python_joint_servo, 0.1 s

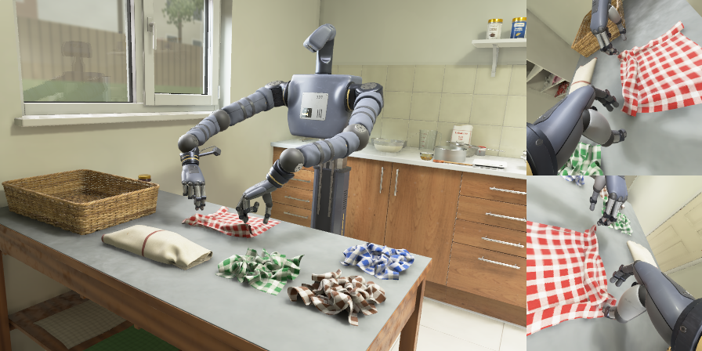R joints 66 20 -75 45 94 -49 -43, 695 -122 74, 0 0 -100, 57 82 0, 46, tips 15 16 124, 23 78 125, 7 77 125, -10 41 65, -22 40 59. L joints 64 15 -59 36 88 -60 -59, 694 124 74, 0 0 -100, -43 90 0, 46, tips 15 -16 125, 24 -77 126, 6 -77 125, -10 -40 66, -22 -39 59. Torso joints 756. Base. Camera 1664 813 463, -81 -55 -21, -57 82 4
right.servo_j([1.159, 0.352, -1.302, 0.781, 1.648, -0.859, -0.749])
right.gripper.move(0.046)
right.move_thumb(0.015, 0.016, 0.124)
right.move_index(0.023, 0.078, 0.125)
right.move_middle(0.007, 0.077, 0.125)
right.move_ring(-0.010, 0.041, 0.065)
right.move_little(-0.022, 0.040, 0.059)
left.servo_j([1.111, 0.265, -1.037, 0.632, 1.540, -1.042, -1.031])
left.gripper.move(0.046)
left.move_thumb(0.015, -0.016, 0.125)
left.move_index(0.024, -0.077, 0.126)
left.move_middle(0.006, -0.077, 0.125)
left.move_ring(-0.010, -0.040, 0.066)
left.move_little(-0.022, -0.039, 0.059)
torso.move(0.756)
base.move(0.000, 0.000, 0.000)

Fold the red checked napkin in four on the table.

right.servo_j([1.163, 0.357, -1.300, 0.784, 1.649, -0.865, -0.749])
right.move_thumb(0.015, 0.017, 0.124)
right.move_index(0.023, 0.077, 0.125)
right.move_ring(-0.010, 0.041, 0.066)
right.move_little(-0.021, 0.039, 0.060)
left.servo_j([1.112, 0.274, -1.036, 0.644, 1.540, -1.046, -1.026])
left.move_index(0.024, -0.078, 0.126)
left.move_middle(0.006, -0.076, 0.126)
left.move_ring(-0.010, -0.040, 0.065)
left.move_little(-0.021, -0.039, 0.059)
